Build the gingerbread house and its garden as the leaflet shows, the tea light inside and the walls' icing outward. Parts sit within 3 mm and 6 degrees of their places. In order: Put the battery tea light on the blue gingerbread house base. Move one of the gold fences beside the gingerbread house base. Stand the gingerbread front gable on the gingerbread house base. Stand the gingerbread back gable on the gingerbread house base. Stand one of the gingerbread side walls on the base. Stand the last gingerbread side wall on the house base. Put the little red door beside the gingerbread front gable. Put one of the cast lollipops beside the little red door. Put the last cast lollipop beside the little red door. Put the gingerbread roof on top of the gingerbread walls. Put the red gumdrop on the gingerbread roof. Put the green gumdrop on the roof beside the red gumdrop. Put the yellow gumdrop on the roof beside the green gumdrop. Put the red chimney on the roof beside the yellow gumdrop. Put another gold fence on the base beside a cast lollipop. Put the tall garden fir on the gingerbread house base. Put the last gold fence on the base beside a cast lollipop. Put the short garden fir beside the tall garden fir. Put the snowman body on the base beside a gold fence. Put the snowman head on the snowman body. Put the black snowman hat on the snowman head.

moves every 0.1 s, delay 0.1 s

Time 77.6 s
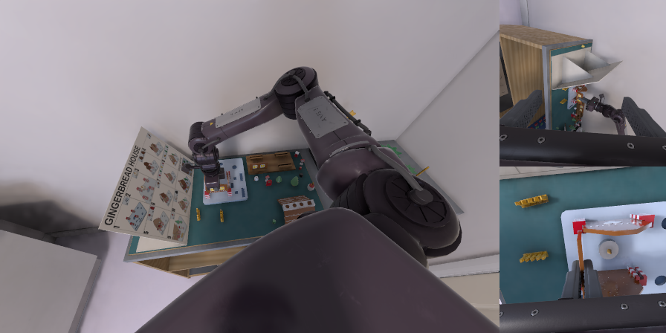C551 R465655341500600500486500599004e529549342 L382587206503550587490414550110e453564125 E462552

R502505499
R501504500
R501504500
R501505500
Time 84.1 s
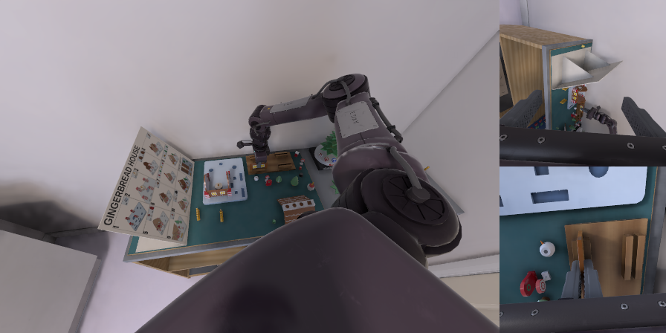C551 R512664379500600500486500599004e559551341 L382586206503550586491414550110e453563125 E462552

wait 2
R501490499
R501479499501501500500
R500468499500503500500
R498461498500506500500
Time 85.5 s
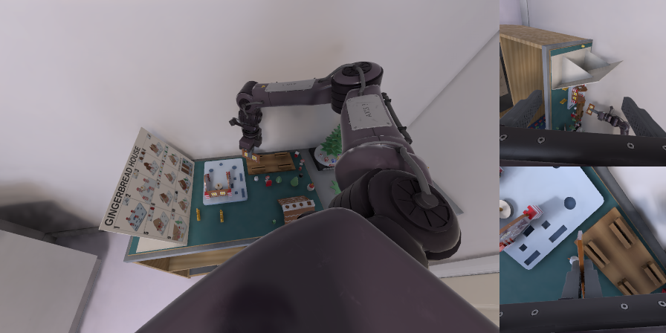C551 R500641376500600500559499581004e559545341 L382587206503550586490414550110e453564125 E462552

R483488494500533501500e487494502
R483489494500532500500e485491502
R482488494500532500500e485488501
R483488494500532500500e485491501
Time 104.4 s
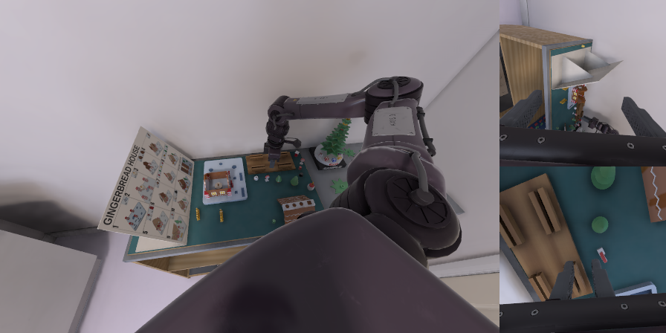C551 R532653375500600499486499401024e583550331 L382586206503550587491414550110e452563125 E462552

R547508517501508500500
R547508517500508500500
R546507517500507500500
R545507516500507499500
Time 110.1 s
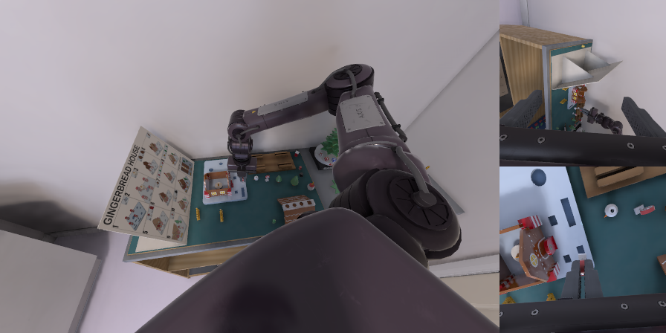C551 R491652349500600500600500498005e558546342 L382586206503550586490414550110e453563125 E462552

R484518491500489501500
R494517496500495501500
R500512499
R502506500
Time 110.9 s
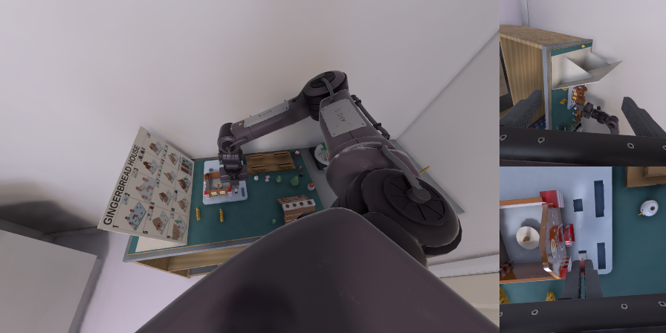C551 R485660345500600500599500514005e547551343 L382586206503550587490414550110e453563125 E462552

R501501499
R501503499
R501504499
R501505499
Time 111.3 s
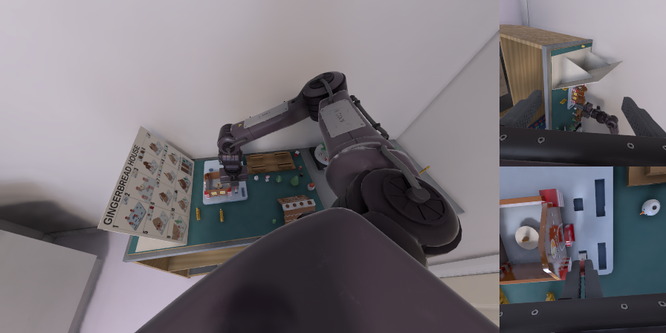C551 R485662345500600500599500514005e547551343 L382586206503550587490414550110e453563125 E462552

R501505500
R501504500
R501504500
R502505500
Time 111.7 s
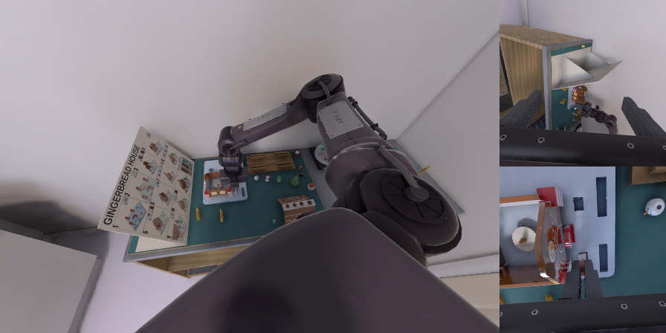C551 R485664345500600500599500514005e546552343 L382586206503550587490414550110e453563125 E462552

R502505499
R501504499
hold
R501500500
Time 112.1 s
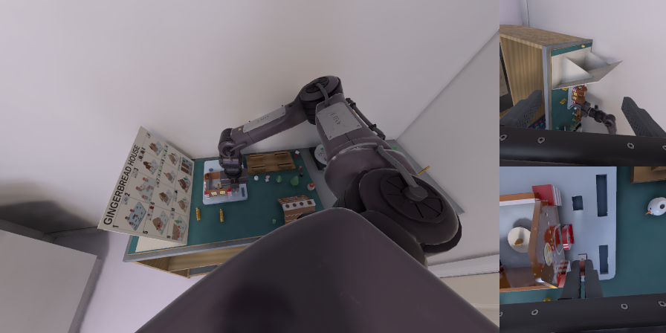C551 R485665345500600500599500514005e546553343 L382586206503550587490414550110e453563125 E462552

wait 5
R501500500500500500510
R501500500500500500508
hold
hold
hold
hold
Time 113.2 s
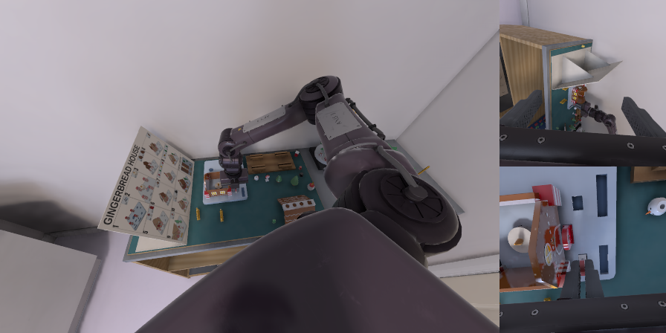C551 R485665345500600500599500514013e546553343 L382586206503550587490414550110e453563125 E462552

R501498500
R501491500
R501482500
R502471500500501500500
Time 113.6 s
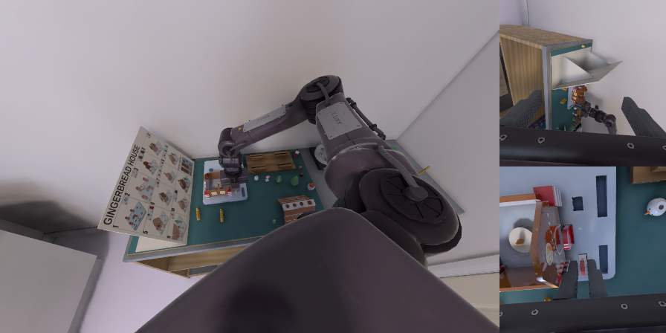C551 R485664345500600500599500514013e546553343 L382586206503550587490414550110e453563125 E462552

R504464501500503500500
R510469503500509500500
R516481507500516500511
R523495511499523500500
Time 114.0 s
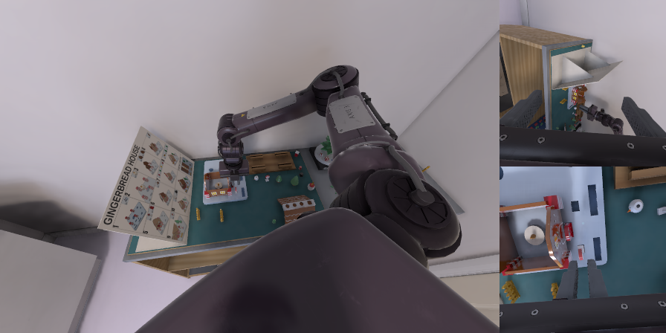C551 R488650346500600501600500503013e555547342 L382586206503550587490414550110e453563125 E462552

R527505513499528500500
R529510514500530500500e522504496
R530510514500530500500e521502494
R530509514500530500500
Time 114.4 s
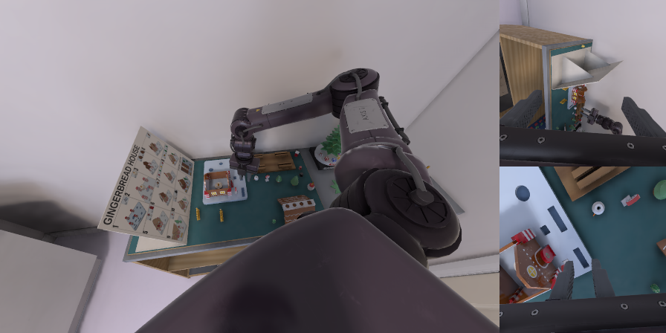C551 R498651351500600500594500467024e562548340 L382586206503550587490414550110e452563125 E462552

R530509513500530500500
R529509513500530500500
R529509514500530500500
R528509514500529500500
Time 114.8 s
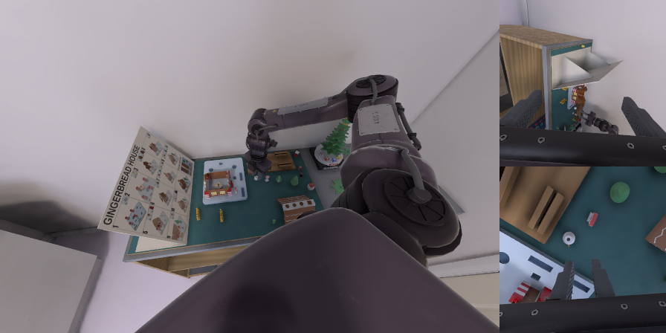C551 R512656359500600500564500424024e574551336 L382586206503550587491414550110e452563125 E462552

R526508512500526500500
R519506508500520500500
R512503505501513500500
R506501502501506499500
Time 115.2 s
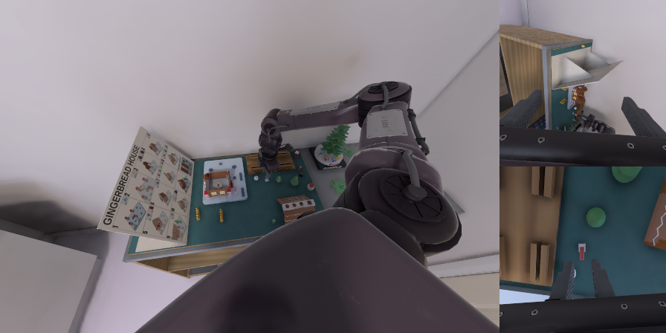C551 R521659363500600500534500406024e578552334 L382586206503550586491414550110e452563125 E462552

R502500500
R500499499500500500500
hold
R501500499
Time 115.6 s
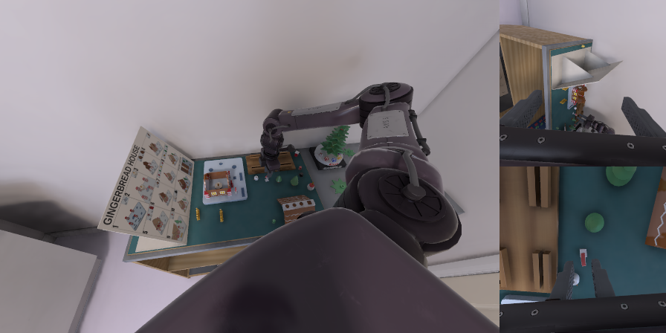C551 R522660364500600500530500405024e578552334 L382586206503550586490414550110e452563125 E462552

R500503499
R500508499
R500513499500499500500
R500516499
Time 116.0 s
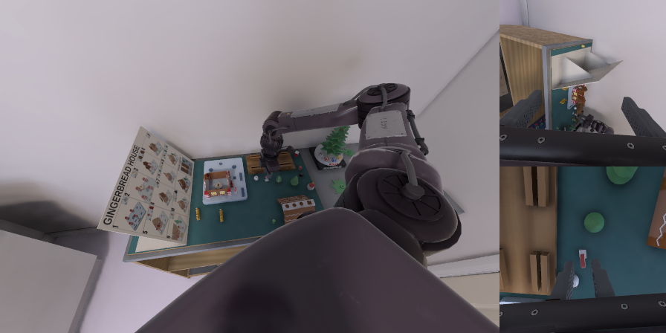C551 R522663364500600500531500405024e577554335 L382586206503550587491414550110e452563125 E462552

R500513499
R500507499
R501503499
hold
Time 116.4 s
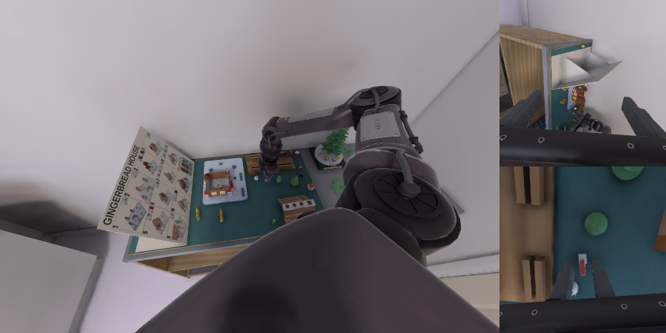C551 R522667363500600500531500405024e575555335 L382586206503550586491414550110e452563125 E462552

hold
R500499499500500500476
hold
hold
hold
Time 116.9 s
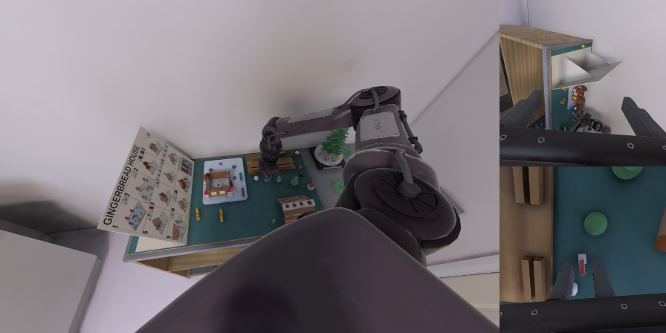C551 R522667363500600500531500405020e575555335 L382586206503550586490414550110e452563125 E462552

hold
hold
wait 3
R501500500
R502500500e500497500
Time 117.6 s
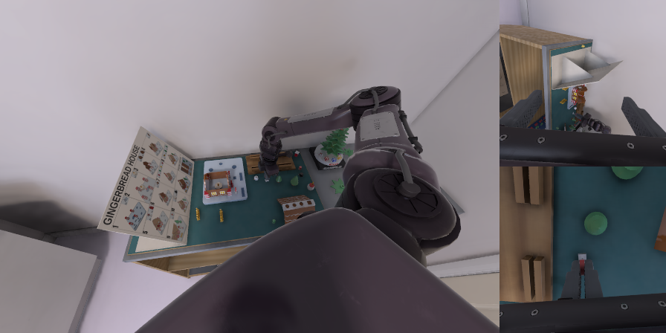C551 R522667363500600500531500405005e575555335 L382586206503550586491414550110e452563125 E462552

Re499496501
hold
hold
hold
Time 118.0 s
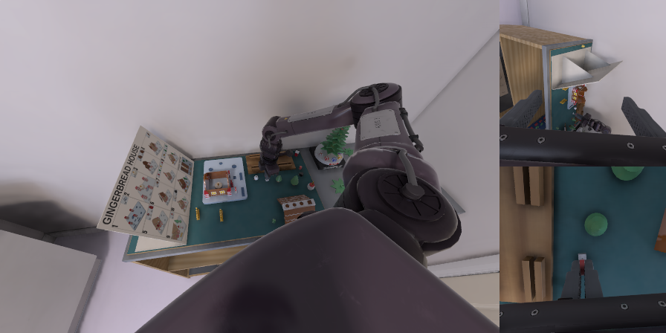C551 R522667364500600500531500405005e575554336 L382585206503550587491414550110e452563125 E462552

R501491500
R499481500500499500500
R493471500500493501500
R487467499500486500500
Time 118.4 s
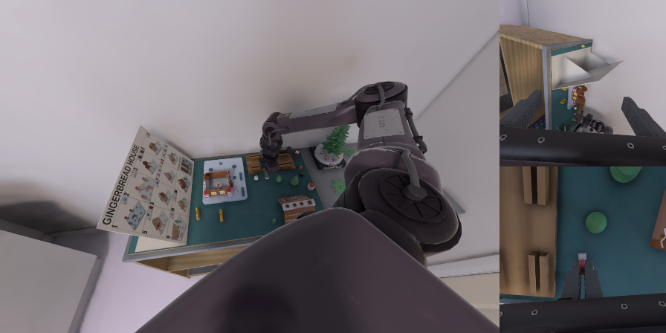C551 R521659364500600500536500407005e577551334 L382585206503550586491414550110e452563125 E462552

R478474500500478500500
R470484501500471500500
R468492501500468500500
R468496501500468500500e470493511
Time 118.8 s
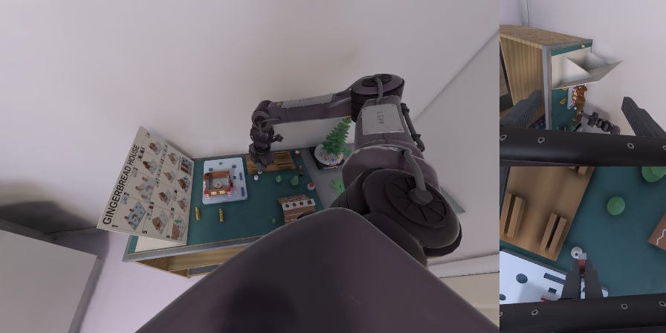C551 R509651364500600500570500429005e570549338 L382585206503550586490414550110e452563125 E462552

R469497500500468500500e469495510
R469497500500468500500e469496509
R469498500500468500500
R469497501501468501500
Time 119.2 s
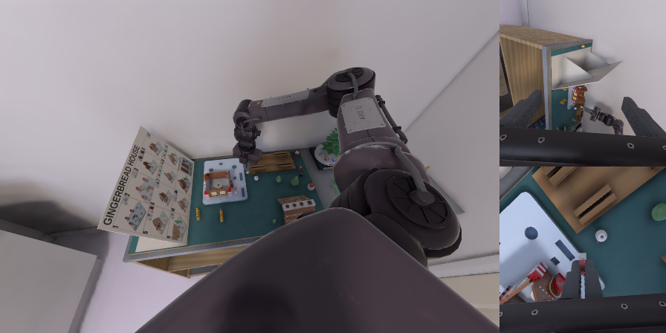C551 R496651365500600499594499465005e559548341 L382586206503550587490414550110e453563125 E462552

R471500501501470501500
R474504501500473500500
R483513500500481500500
R492521499500490500500
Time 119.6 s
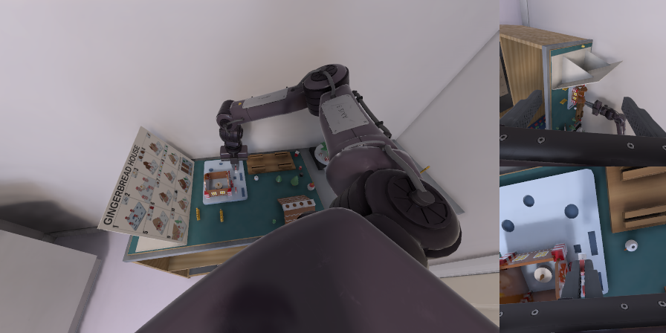C551 R483654365501600500599500510005e544548343 L382586206503550587490414550110e453563125 E462552

R498520500
R501515500
R502507500
R501502499
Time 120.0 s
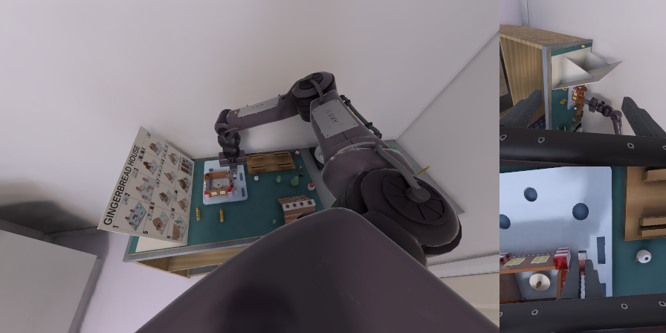C551 R482661365501600500599499513005e541551343 L382586206503550587490414550110e453563125 E462552

hold
hold
hold
R502501500
R502502499
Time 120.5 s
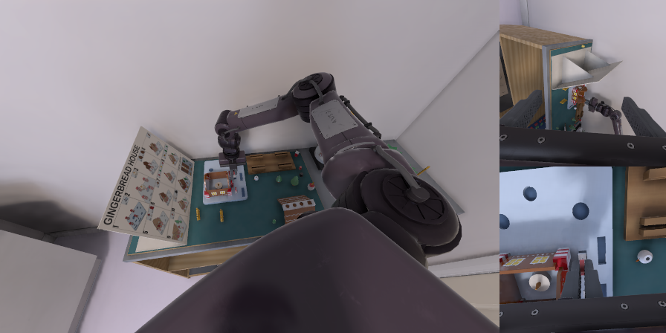C551 R482661365500600500599500513005e541552343 L382586206503550587490414550110e453563125 E462552

R501503499500499501500
R501504498
R502505499
R501505499
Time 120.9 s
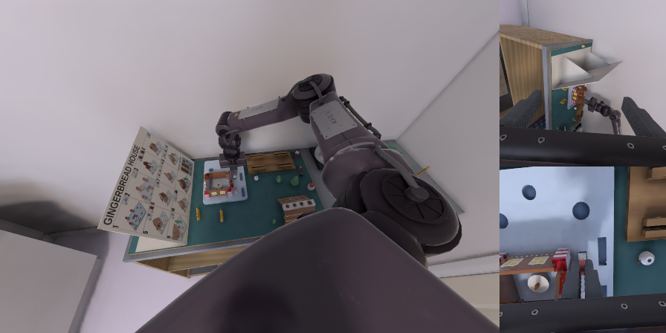C551 R482662365500600500599500514005e541552343 L382586206503550587490414550110e453563125 E462552

R501505499
R501504500
R501504500
R501503499
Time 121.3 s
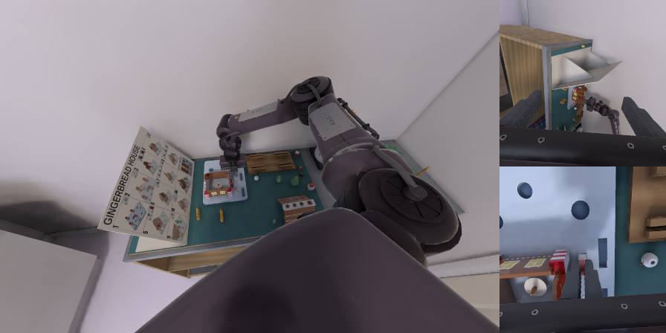C551 R482665365500600500599500514005e541554343 L382586206503550587490414550110e453563125 E462552

hold
hold
R501500500500500500510
R501500500500500500508
hold
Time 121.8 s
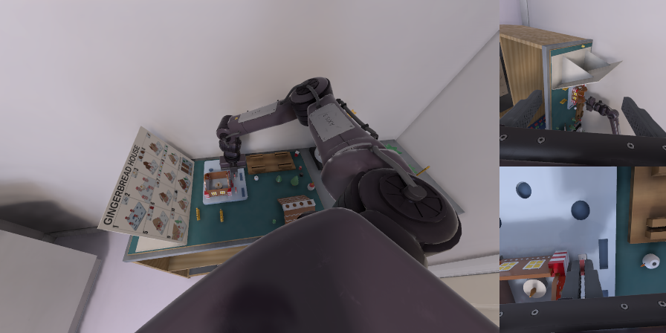C551 R482665365500600500599500514005e540554343 L382586206503550587490414550110e453563125 E462552

hold
hold
hold
R501495499
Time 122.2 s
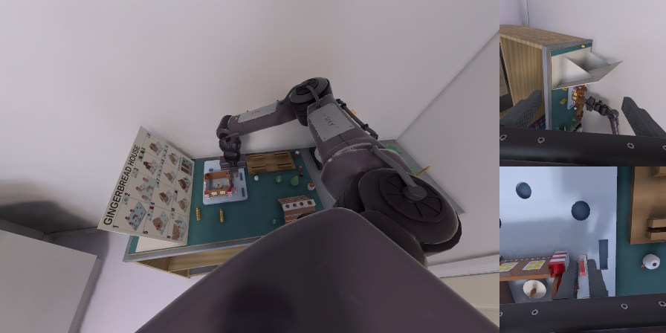C551 R482666365500600500599500514013e540554343 L382586206503550587490414550110e453563125 E462552

R501487499e500491501
R501475500
R502462500
R503454498500501500500
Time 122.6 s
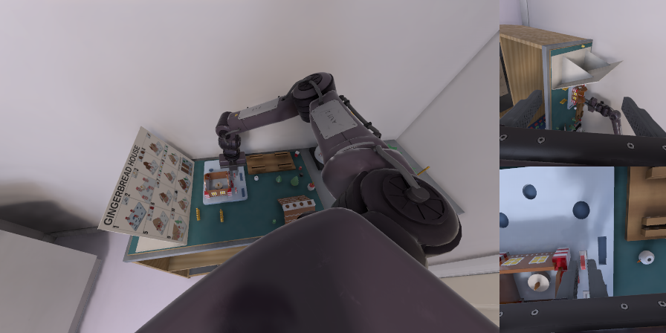C551 R482660365500600500599500514013e542551343 L382586206503550587490414550110e453563125 E462552

R504451497500502500500
R511459494500506500500
R522472487500513500500
R533486480500521499531e535494494
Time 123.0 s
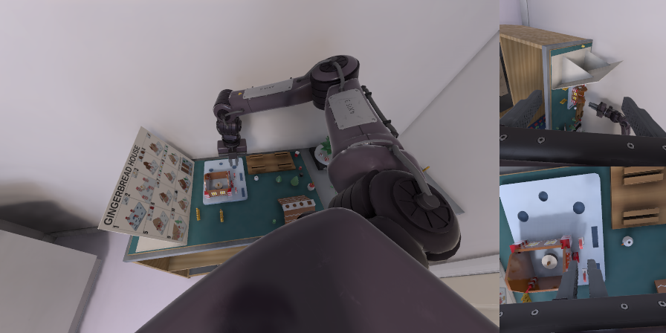C551 R486639363499600501600501507013e554541342 L382586206503550587490414550110e453563125 E462552

R542497476499526500500
R546504473499528500500
R547506471500529500500
R547506472500529500500
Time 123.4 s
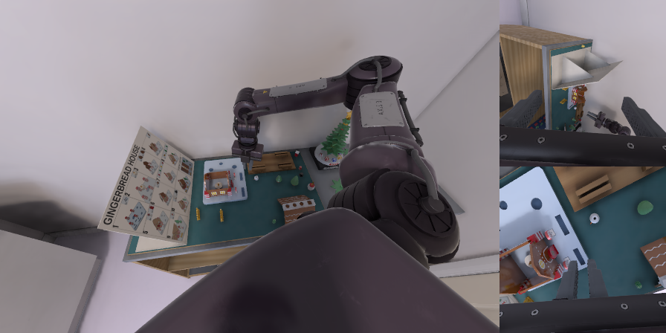C551 R504637352500600501594501467020e574543336 L382586206504550587491414550110e452563125 E462552

R546505472499529500500
R545505471499529500500
R546505472500529499500
R547505472500529499500
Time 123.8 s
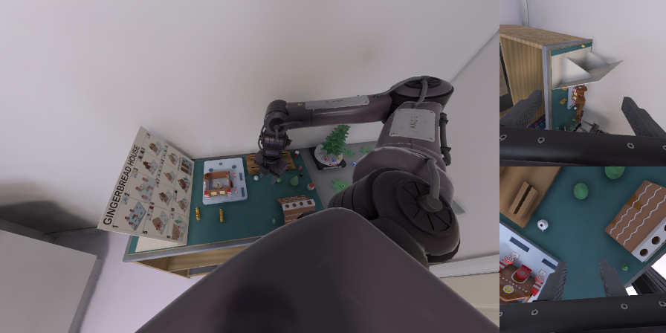C551 R524640339500600500570501429044e595549322 L382586206504550587491414550110e452563125 E462552

R545505471499528500500
R544507472499527500500
R541509475500526500500e528499451
R532513480500520500500e518490464
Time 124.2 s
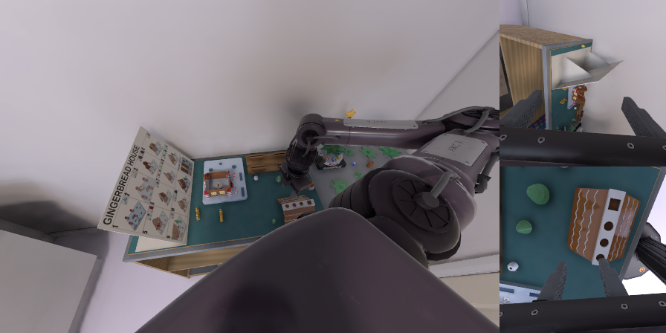C551 R541642329500600500538500408044e607552306 L382586206503550587491414550110e452563125 E462552

R521519487500513499500
R511520494500507499500
R504516499
R501510500
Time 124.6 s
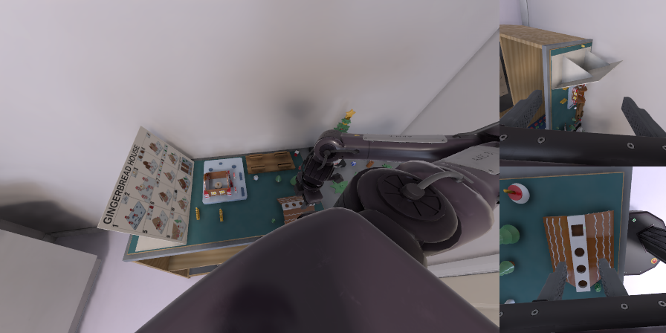C551 R552650323501600500516500401044e612549297 L382586207503550587491414550110e452563126 E462552

R500504500
hold
hold
hold
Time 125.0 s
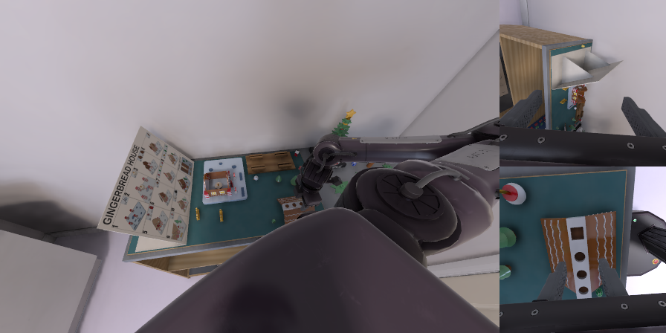C551 R552652323501600500517500401044e611549297 L382586207503550587491414550110e452563125 E462552

hold
hold
R499500500
hold
R500500500
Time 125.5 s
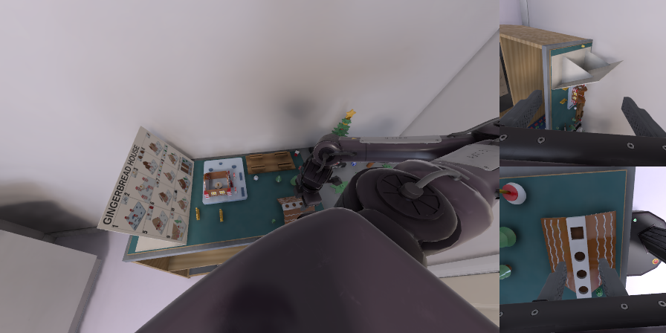C551 R551652323501600500517500401044e611549298 L382586207503550587491414550110e452563125 E462552

hold
hold
R500503500
R500506501
R500510502
